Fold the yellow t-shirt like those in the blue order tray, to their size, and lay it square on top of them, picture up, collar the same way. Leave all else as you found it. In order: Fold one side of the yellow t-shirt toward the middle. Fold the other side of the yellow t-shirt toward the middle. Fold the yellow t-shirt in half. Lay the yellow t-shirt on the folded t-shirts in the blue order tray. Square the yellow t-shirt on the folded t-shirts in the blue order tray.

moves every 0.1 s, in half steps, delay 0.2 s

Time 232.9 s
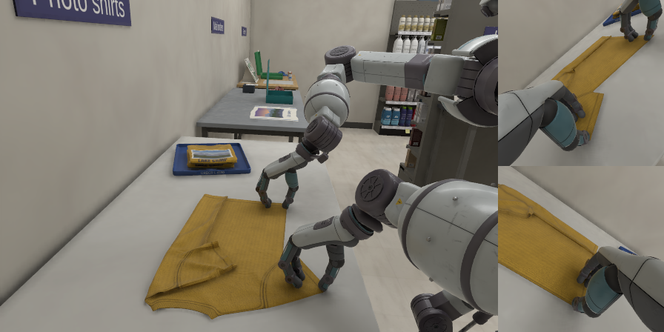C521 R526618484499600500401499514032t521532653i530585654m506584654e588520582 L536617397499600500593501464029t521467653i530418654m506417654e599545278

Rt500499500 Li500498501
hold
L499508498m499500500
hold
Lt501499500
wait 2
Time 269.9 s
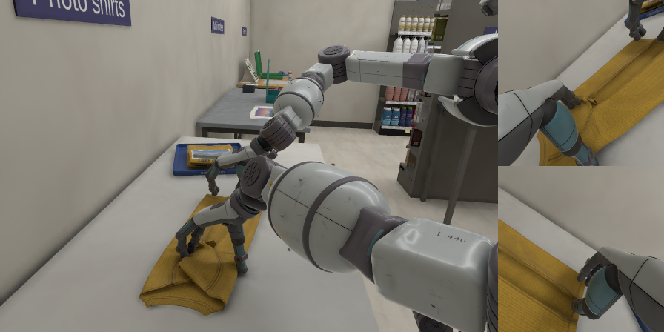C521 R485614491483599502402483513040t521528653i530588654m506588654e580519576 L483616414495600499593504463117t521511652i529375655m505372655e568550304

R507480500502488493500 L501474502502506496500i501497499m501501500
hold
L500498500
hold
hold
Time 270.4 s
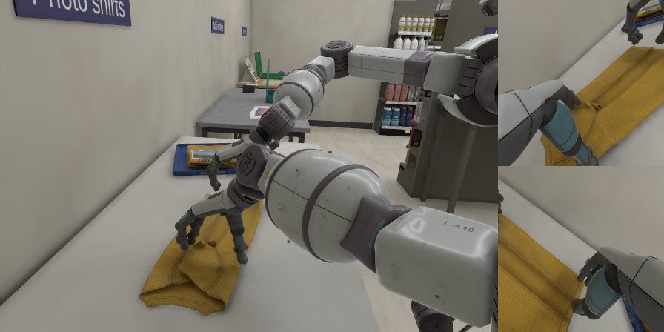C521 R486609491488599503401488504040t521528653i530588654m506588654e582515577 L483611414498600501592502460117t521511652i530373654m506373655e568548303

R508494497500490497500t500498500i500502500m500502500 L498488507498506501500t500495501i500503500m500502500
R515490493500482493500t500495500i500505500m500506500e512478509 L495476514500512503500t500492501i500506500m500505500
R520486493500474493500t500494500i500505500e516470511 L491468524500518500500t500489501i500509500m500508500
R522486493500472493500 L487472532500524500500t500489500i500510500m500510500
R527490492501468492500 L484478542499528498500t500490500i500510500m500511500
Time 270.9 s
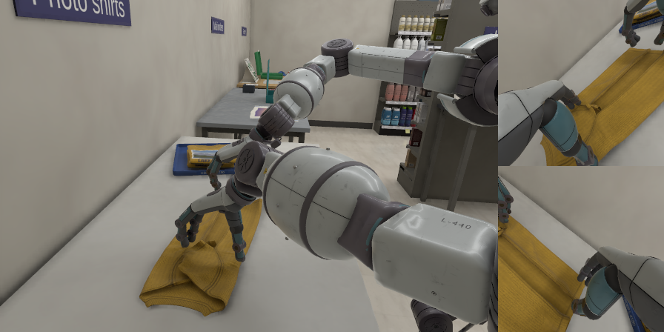C521 R488608490491600502400491497046t521525653i530591654m506591654e583512578 L482607416497600500589503455108t521505653i530378655m506376655e566545304

R528492491501466492500 L482480549499530498500t500490500i500510500m500511500
R529490488501462492500 L479476559500532497500t500490500i500511500m500511500
R532492489500460493500 L479478561500536497500t500490500i500511500m500511500
R532492489501460494500 L480480566500538497500t500491500i500511500m500511500
R530492490499462496500e516492511 L478480567500538500500t500491500i500505500m499511500e459490552
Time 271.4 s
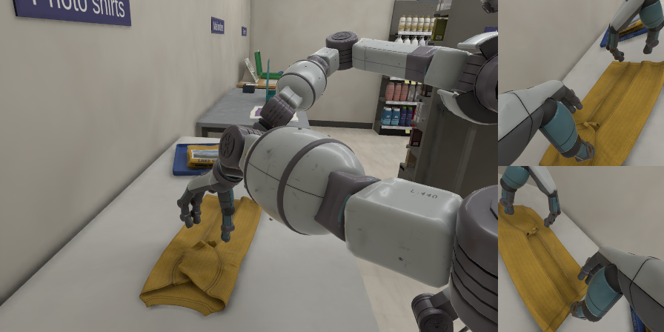C521 R496605487497600501407497464051t521522653i530594654m506594654e587506581 L478601429499600500572501431072t521488654i530396655m506394655e558543313

R526494491498462494500e512498509 L481486567500536500500t500493500i500505500m499505500e458492557
R524496492498462494500e509510508 L482488566500534500500t500498500i500504500m500504500
R516492491499464496500e506512505 L484488565502534499500t500498500m500502500
R514498492500466497500 L489494561502532499500t500497499i500503499m500503499
R511506494499468498500 L495506559500532500500t500500499i500501500m500501500
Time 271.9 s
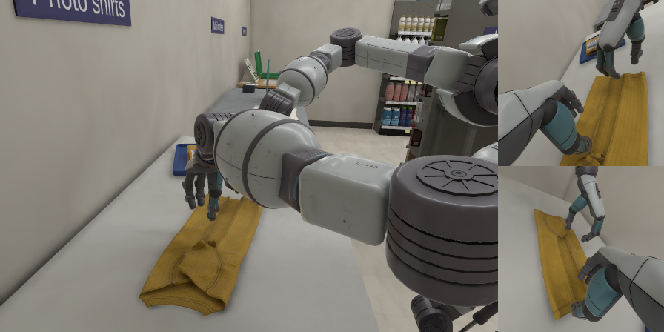C521 R502603485500600500422500438052t521522653i530594654m506594654e590505583 L474597445499600500550500413055t521480654i530404655m506404655e548540328

R505498494500468500500 L493498560501530502500t500499500
R508504494499468498500 L497504562500532500500t500501500
R505504494500466500500 L500510566500532500500
R504506495500466500500 L499512571500532500500e477508575
R504506495500468500500 L499514571500532500500
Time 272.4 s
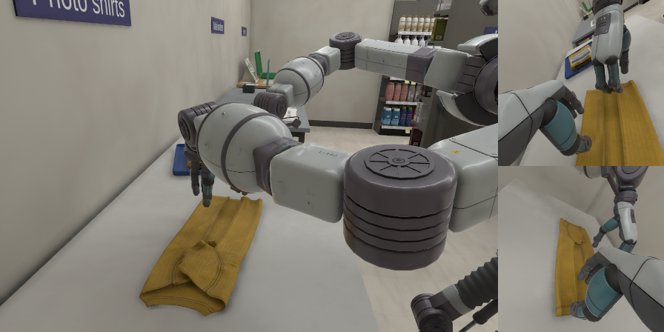C521 R505604483500600500445500417052t521522653i530594654m506594654e590510583 L472598462499600500521500402052t521478653i530406655m506406655e542545345

R504508495499470498500 L498512567500530500500
R502508496499470498500e490520493 L500514563500528500500
R502508496500474500500e488516491 L501514557500526500500
R502508496500478500500 L502514552500524500500
R503512498502482499500 L503520540500518500500
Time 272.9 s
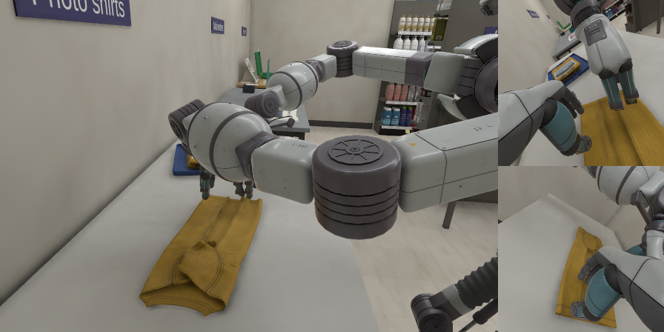C521 R505605482500600500469500405052t521522653i530594654m506594654e587515582 L472601478500600500495500400052t521478653i530406655m506406655e538547365

R499508498502486499500 L503514533500512500500
R499506498500492500500 L501514522500508500500
R502508499500494500500 L504516515500506500500
R501510502500496500500 L503516510500504503500
R500510500500496500500 L504516512500504503500
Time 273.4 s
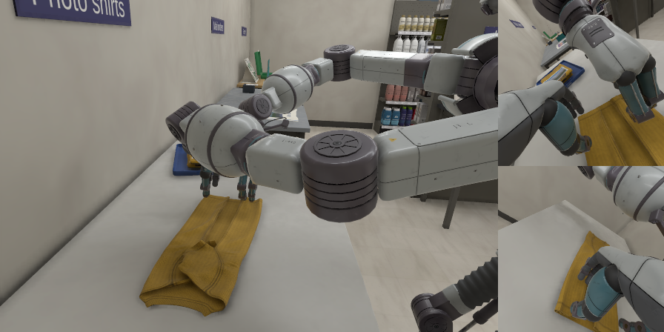C521 R505608481500600500479500402052t521522653i530594654m506594654e586519580 L473605486500600500484500401052t521478653i530406655m506406655e537550375

R500512500 L500516507500504500500
R500510500500498500500 L501516504
L498512501
hold
L500500500
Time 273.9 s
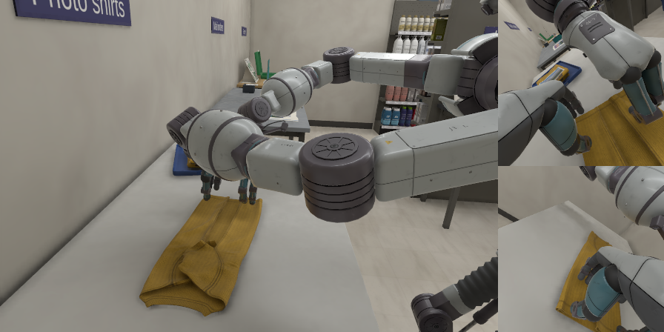C521 R505610482500600500481500402052t521522653i530594654m506594654e585521580 L474609488500600500481500402052t521478653i530406655m506406655e537552378

hold
hold
R500508500e500512503 L501508502e498512497
R498516501498500501500 L501514502
R498526501 L502524503
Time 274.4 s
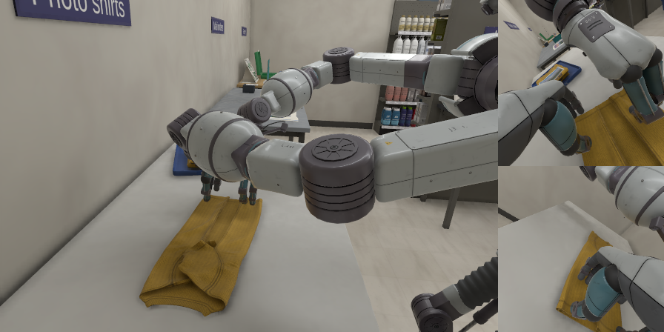C521 R506610481500600500481500402052t521522653i530594654m506594654e585521580 L474609488500600500481500402052t521478653i530406655m506406655e537552378

R496520501 L499518506503500500500
R500526500498500501500 L505524506
R500522500 L504522505
R500512500498500501500
hold
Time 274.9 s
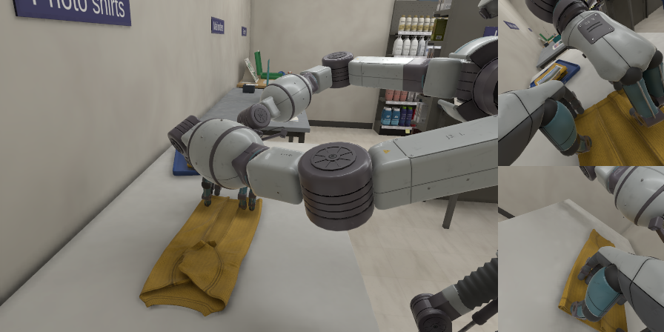C521 R505616481500600499481499402052t521522653i530594654m506594654e585526580 L474614489500600501481501402052t521478653i530406655m506406655e538556378

L500500500
R500500500
hold
R500504500 L500502500
R500506500 L500504500
R500508500 L500508500
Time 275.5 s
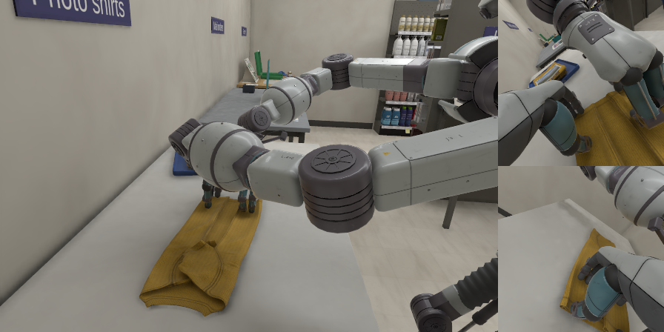C521 R505617481499600498481498402052t521522653i530594654m506594654e585527580 L474616489500600501481501402052t521479653i530406655m506406655e538557378

R500508500 L500508500
R500508500 L500510500
hold
Rt501500500i499501500
R498508501
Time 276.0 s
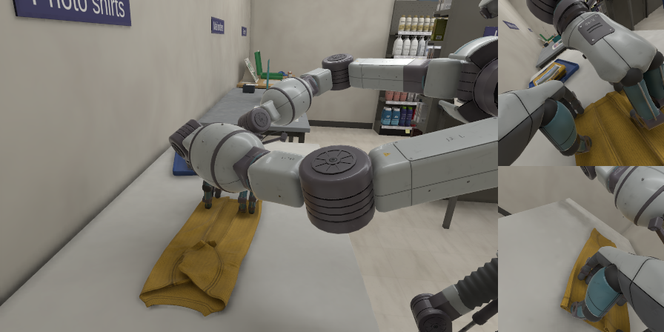C521 R505618481499600499481499402052t521522653i530594654m506594654e585527580 L474616489500600502481502402052t521479653i530406655m506406654e538557379

Lt500499501
Rm500501501
R500508500t501500501
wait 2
Lt501500500
Ri501501501
Rt501500500
Lt501500499
Rt501503500i500498500m500498500 Lt501497499i500502500m500501500
R499510498t500506500i500494500m500494500 L498510497t500494500i500505500m500505500
R499510496502500499500i500493500 L498510494t500495500
R500508493i500493500m500494500 L497510492i500505500m500505500
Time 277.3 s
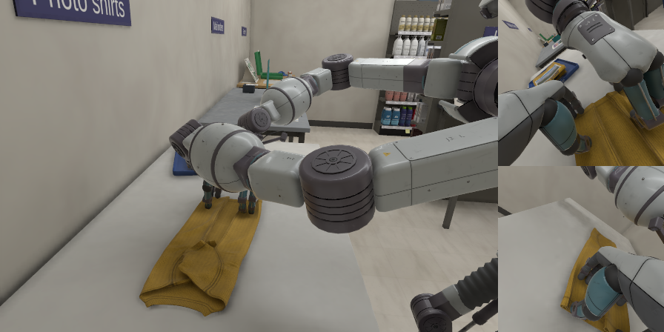C521 R505617481499600499481499402050t521523654i530593655m506593655e585527580 L474616489500600501481501402049t521477653i530407655m506407654e538557379

R498508491t500505500i500492500m500494500 L497510492t500496500i500505500m500504500
R498508494t500505500i500493500m500494500 L497510492i500505500m500504500
R498510494t500505500i500492500m500494500 L498510491t500497500i500505500m500504500
R498510494t501506499i500492499m500494499 L498510491t500497500i500505500m500504500
R498510494t501506499i500492499m500494499 L497510492t500497500i500505500m500504500
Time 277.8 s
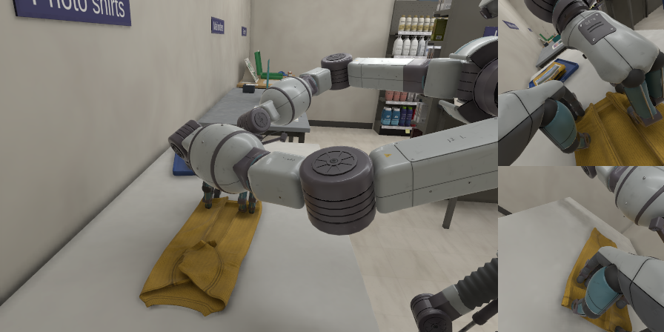C521 R505617480499600500481500402033t521529654i530582655m506583655e583527579 L474616488500600501481501402036t521471653i530415655m506414654e538557377

R498510494t501506500i500493500m500495500 L497510492t500497500i500505500m500504500
R498508494i500494500m500496500 L498510491t500497500i500505500m500504500
R499508496t500504500i500494500m500496501 L497510490t500497501i500505500m500504501
R499510496t500506499i500493499m500495500 L497510490t500497501i500505500m500504501
R498510494t500507499i500493499m500495500 L496512491t501497501i500506500m500504501
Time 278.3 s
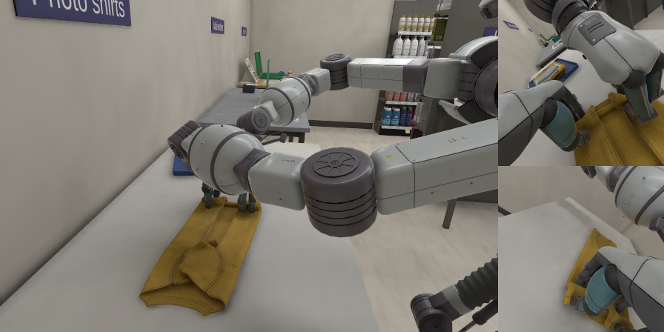C521 R505617478499600500481500402020t521534654i530573655m506576654e582527578 L474616486500600502481502402025t521466653i530421655m506420654e538558376

R498510494t500506500i500493500m500495500 L496512491t500496500i500506500m500505500
R498508494t500505500i500494500m500495500 L497512490t500495500i500506500m500505500
R498510494t501500500i500494499m500495500 L497510490t500495500i500506500m500505500
R497510492i500494499m500495500 L497510490t500496500i500507500m500505500
R498510494m500495500 L497512492t500496500i500507499m500505500
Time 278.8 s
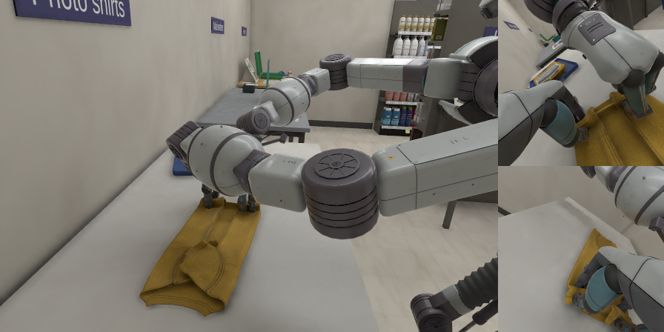C521 R504617477499600500481500402008t520538654i530565655m506569655e582527577 L474616485500600502481502402011t521459653i530429655m506426655e538558375

R499510496m500495500 L498512494t500495500i500508499m500505500
Rt501509498i499497499m500499499 Lt500495500i500504499m500506500
Rt502521495i499490496m501496497 Lt500499500m500506500
Rt504532490i498483492m501493495 L498512497m500507499
Rt505533488i499480490m501491495 Lt501491497i500509497m500503498
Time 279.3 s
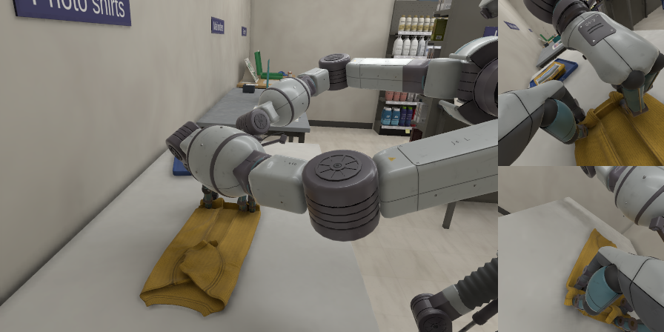C521 R504618476499600500482500402005t520537653i530562654m506563654e581527576 L473616484500600502481502402004t521456654i530432656m506432655e539558374

Ri496481491 L498510497t502479493i499516494m501505496
Ri493484493 Lt503469489i499523491m501508495
Rt506530489i497482492m500490496 L498510497t504466487i498524490m501510495
Rt506531489i497481491
Rm500489495 Li492519491
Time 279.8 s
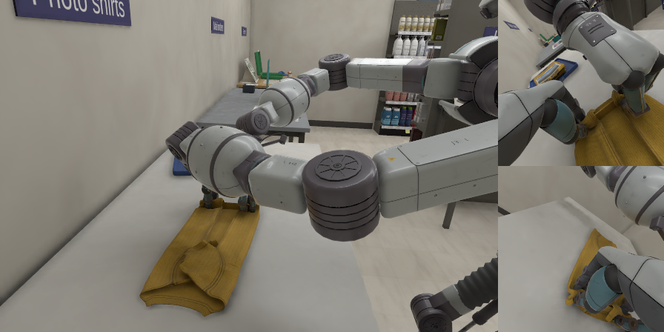C521 R504618475499600500482500402000t519541653i532559654m506564654e581527576 L473616483500600502481502402000t521455654i537437655m506434654e539558374

R498508501t506532488i498481491m501489495 Li495522490m500510495
hold
Rt507532488 Lt506468487
hold
Rm502489494 Li499524490
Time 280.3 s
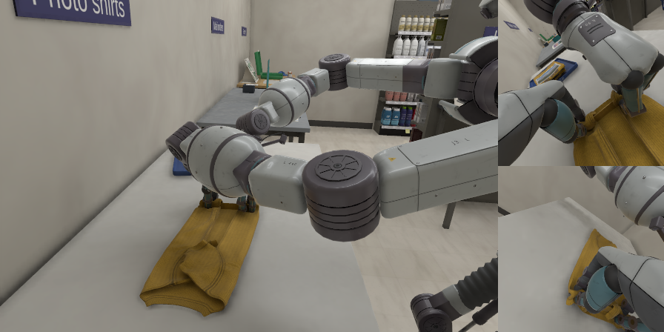C521 R504618475499600500482500402000t518541653i529560654m505563655e581527576 L474616483500600502481502402000t518454653i529435655m505435654e539558374

hold
Lt507467487m502511495
hold
R500506500 L496508498
R498498497502500499500 L495500494t506466486
R497488492503500498500 L494490489502500499500
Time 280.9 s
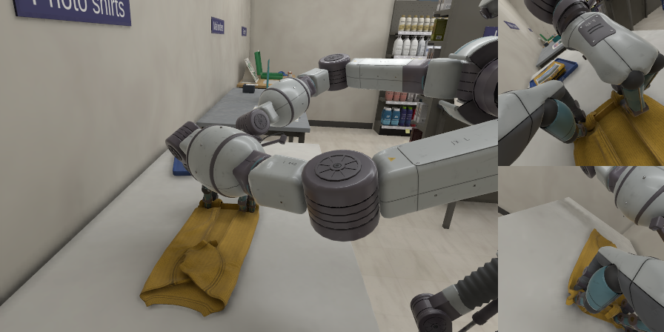C521 R504618475499600500482500402000t518541653i530560654m507563655e581527577 L473616483500600502481502402000t519455654i531436655m506435655e539558374

R496478488505502496500 L495480484
R498472484506502498500 L495472481504498499500
R497466480506500498500 L496468478
R496464475506500498500e479468479 L495466474504500499500
R493462468506500498500 L491462469506500498500
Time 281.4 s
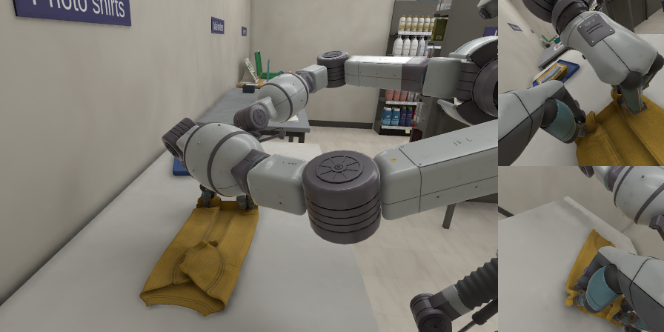C521 R503611472501600504481504402000t518541653i530560654m507563655e578523574 L472610479501600504482504402000t519455654i531436655m506435655e539557370

R492460463507500500500 L491460462506500498500
R493458458507500500500 L491458459507500500500e501484462
R493456455507500500500 L492456456509500498500
R492456453507500500500 L490456454509500498500
R492458453506500498500e473462461 L492460453508500497500
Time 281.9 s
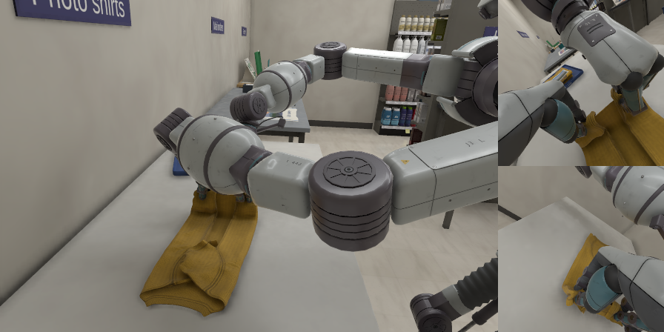C521 R501601462502599510481510402000t518541653i530560654m507563655e572514567 L470599470502599510482510402000t519455654i531436655m506435655e539554361

R492460453506500498500 L490464454506502498500
R490464454507500500500 L490464454507500500500
R494474456509500498500 L493474458506500498500
R493470458 L490470457506500498500
R493470458506500498500 L491470459506502498500
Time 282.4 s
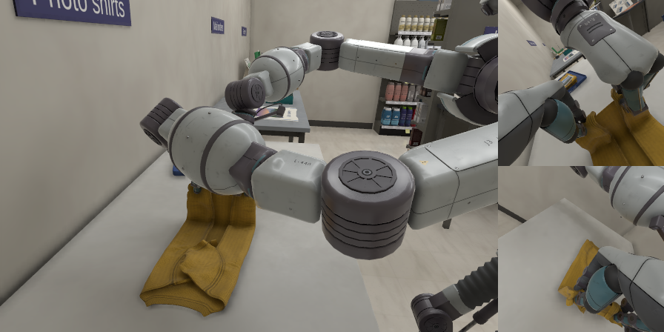C521 R500593452503599516481516403000t518541653i530560654m507563655e565507557 L469591460503599516482516403000t519455654i531436655m506435655e541552352

R493474460506500498500 L491474459507500500500
R493474458507500500500 L491474459506500498500
R493476458506500501500e480468455 L492476456506500498500
R493476458506500501500 L490476457506500498500e504494472
R493478458506500498500 L493480458504500499500
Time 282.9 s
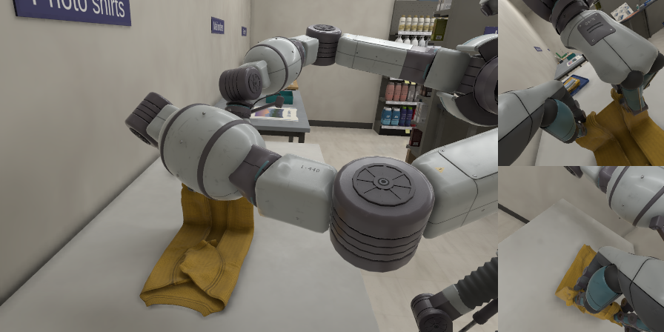C521 R497585441504598521482521404000t518541653i530560654m507563655e559501546 L466584448504598522482522404000t519455654i531436655m506435655e543551346

R492476456506500498500 L491474459506500501500
R493484460 L493484460504500499500
R495490474503500500500 L493492475
hold
L500502500
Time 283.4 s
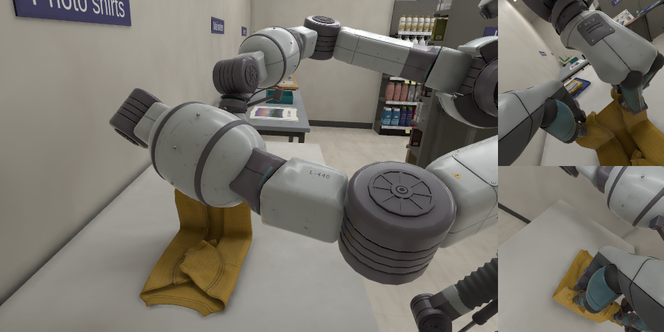C521 R496581432505597525482525405000t518541653i530560654m507563655e555497536 L465580440505597525482526405000t519455654i531436655m506435655e544550340

L501502502500500500500
L500500500
hold
hold
hold
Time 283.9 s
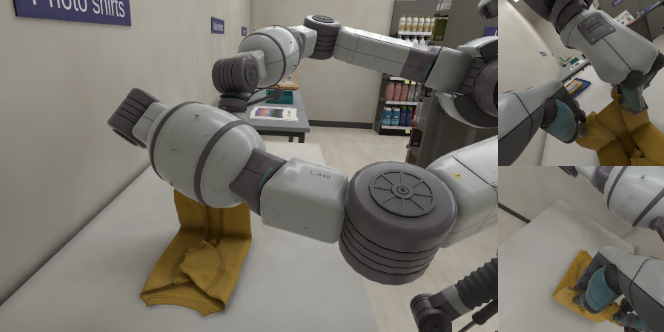C521 R496581432505597525482525405000t518541653i530560654m507563655e555497536 L465580440505597525482526405000t519455654i531436655m506435655e544551340

hold
hold
R500502497 L500502497
R497506482504502499500 L495506481504500499500
R493510465507502500500 L492510463507500500500
R491514452509500498500e478492439 L489514453509500498500
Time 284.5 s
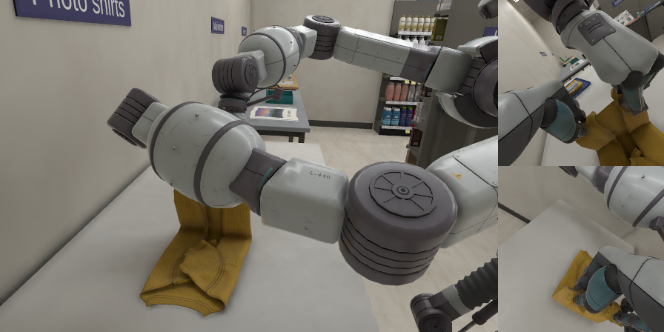C521 R495581432505597525482526405000t518541653i530560654m507563655e554497535 L465580439505596526482526405000t519455654i531436655m506435655e545551340

R491516452509500498500 L489516453509500498500e511510482
R490518454509500498500 L491518459509502498500e511510484
R491518459507500500500 L493518460507502500500e512510486
R494524462507500500500 L494524462507500500500e510516487
R492520463508500501500 L491522462507500500500
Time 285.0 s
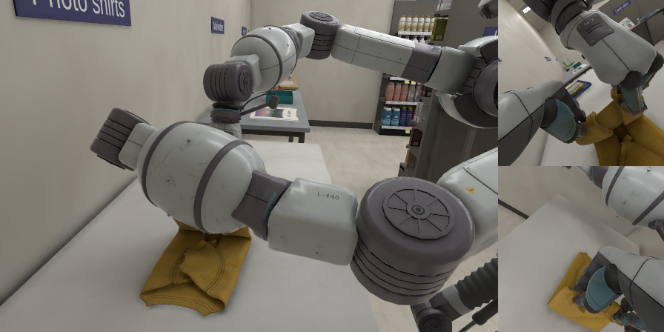C521 R493586421507594532482533407000t518541653i530560654m507563654e549497520 L462584428506594533482534408000t519455654i531436655m506435655e548555335

R494524462509500498500 L492524463509500498500
R494526462509500498500 L493524465509500498500
R493528465507500500500 L495526466506500498500
R494526469507500500500 L493528468506500498500
R495530471507500500500 L495530471507500500500
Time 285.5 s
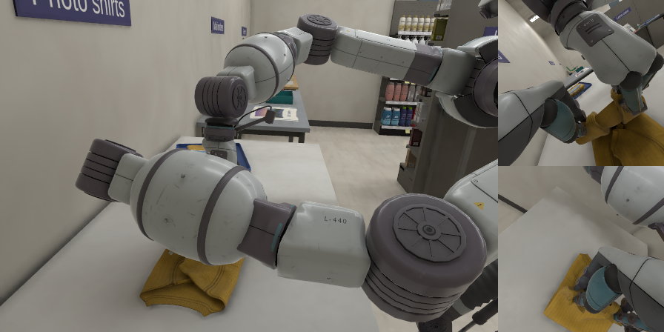C521 R491592411508592540482540410000t518541653i530560654m507563654e546500506 L461591418508591540483540410000t519455654i531436655m506435655e550559333

R495532471507500500500 L495532471507500500500
R495536471507500500500 L495536471506500498500
R495536471507500500500e495514451 L494538472506500498500
R497540472507500500500 L493540475507500500500
R495540474507500500500 L495540476507500500500
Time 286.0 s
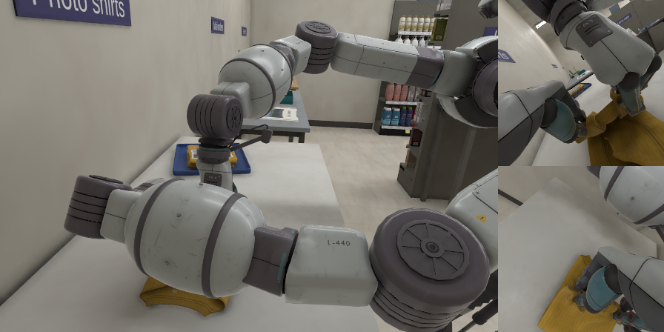C521 R490600405509589545483546413000t518541653i530560654m507563654e544505494 L459598412509589545483546413000t519455654i531436655m506435655e552563333

R496546478507498500500e495544464 L497544477506500498500e501514504
R496540478e494550472 L496540478504500499500
R499528488503500500500e495536484 L496528485
R498508494e498512491
Re500502500 L501500502500500500500
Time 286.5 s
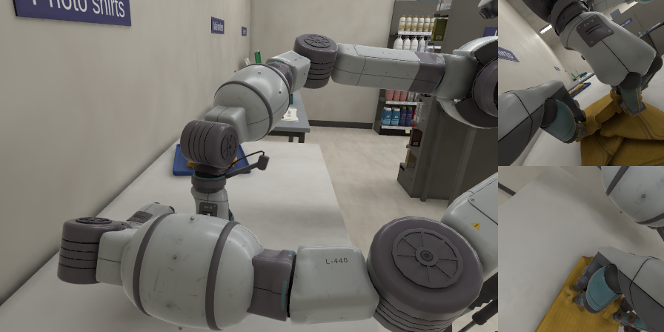C521 R489609399510587549484550415000t518541653i530560654m507563654e542514486 L458608407509586549484550415000t519455654i531436655m506435655e552566335

hold
hold
hold
L499500498
L499500498
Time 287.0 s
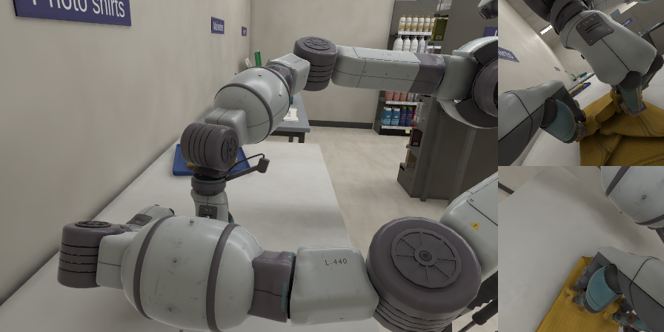C521 R489609399509587549483550415000t518541653i530560654m507563654e542514486 L458608407509586549484550415000t519455654i531436655m506435655e552567335

hold
hold
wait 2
R500502493 L499502496
R498502487e498520487 L497502492
R497504480e498528484 L496504488
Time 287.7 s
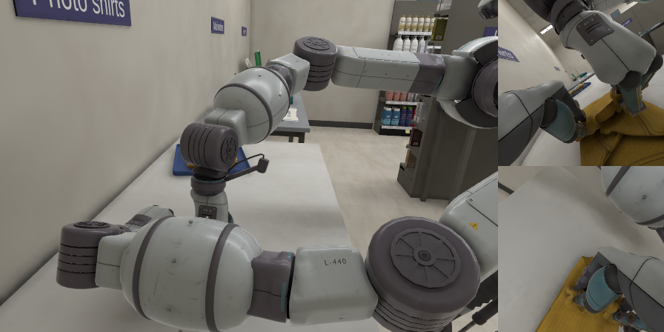C521 R489609399509587549483550415000t518541653i530560654m507563654e542514485 L458608407509587549484550415000t519455654i531436655m506435655e552566335

R494506479e498528481 L496504488
R496506478e499524478 L498506487
R495502481e499522483 L497502490
Re500516493
hold
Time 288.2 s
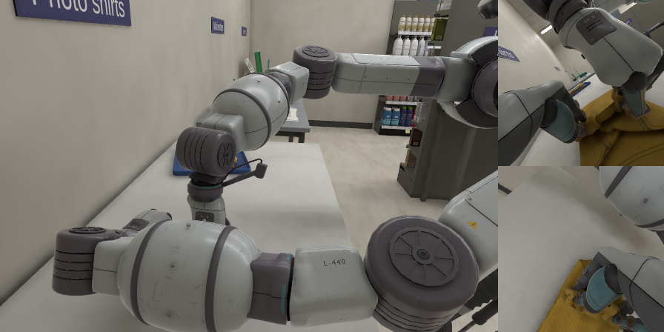C521 R488610394509587549483550415000t518541653i530560654m507563654e542521481 L457609404509586549484550415000t519455654i531436655m506435655e552566335

R498498501500500500500
hold
hold
hold
hold
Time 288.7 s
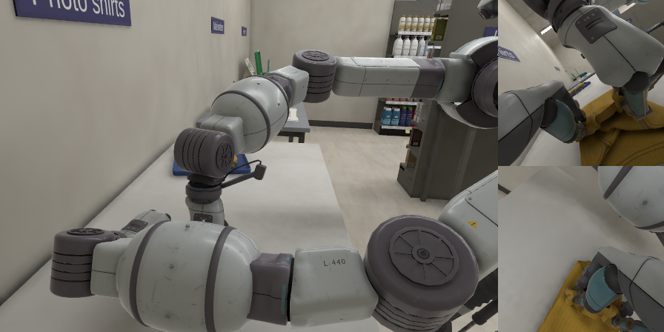C521 R488610394510587549484550415000t518541653i530560654m507563654e542522481 L457609404509586549484550415000t519455654i531436655m506435655e552566335

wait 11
R501502494488500501500t506530489i499483492m500491495e498520524 L500500493488500501500t506469488i497521491m500510495
R499502488478500504500t505514496i500499499m499504499e499538548 L499500486475500504500t504486494i498504497m500497498
R496500488469500506500t503491500i500522502m499517500 L497498482469500506500t503512500i499481500m500480500
R496498488469500506500t503479501i500529501m500529500 L498500487469500506500t502525500i498474500m501474500
R498500487471500505500t503475501i499528500m500527500 L496500485472500506500t503528501i499472499m500477500
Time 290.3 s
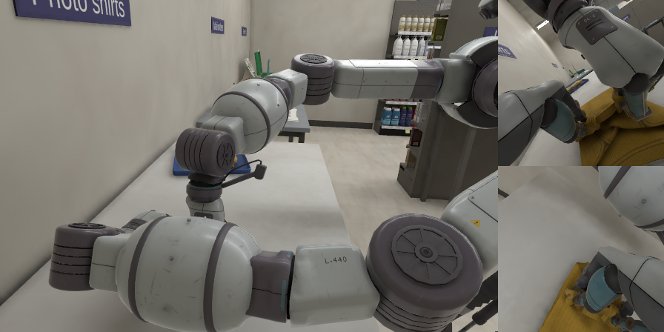C521 R487611391507592538483539409004t519543652i530565655m506568654e542527488 L457609401507592538483538409003t519454652i531432655m506429654e551563333

R499502486474500505500t501484500i500520498 L497500482474500505500t500518500m500486500
R498504484474500505500t500496500i500509499m500506500 L498502481475500504500t500505500i500493499m500495500
R496504485474498505500t500501500i500503500 L498500484475500504500i500499500
R498502487475498504500 L498500484475500504500i500501500
R498502487478500504500i500499500 L496500485478500504500
